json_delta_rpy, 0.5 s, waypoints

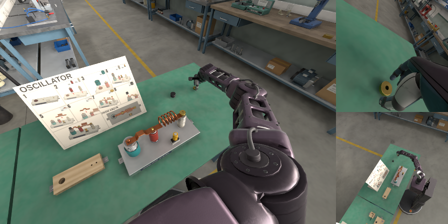R 556 -530 863, 0 0 -100, 86 -51 0, 24, tips 13 14 104, 13 65 105, 5 36 62, -8 34 56, -18 33 50. Base. Head -32 52. Camera 115 -44 1405, 52 -33 -79, -53 -85 0

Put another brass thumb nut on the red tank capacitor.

{"arm": {"position": {"x": 0.1, "y": 0.3, "z": -9.3}, "rotation": {"roll": -0.1, "pitch": -0.1, "yaw": 0.0}, "grip": 0.27, "thumb": {"thumb_x": 0.0, "thumb_y": 4.0, "thumb_z": 0.0}, "index": {"index_x": -0.5, "index_y": -3.5, "index_z": -0.2}, "middle": {"middle_x": 0.0, "middle_y": -0.1, "middle_z": -0.2}, "ring": {"ring_x": 0.1, "ring_y": 0.0, "ring_z": -0.3}, "little": {"little_x": 0.4, "little_y": 0.1, "little_z": -0.2}}, "base": {"forward": 0.1, "left": 0.0, "turn_left": 0.0}}
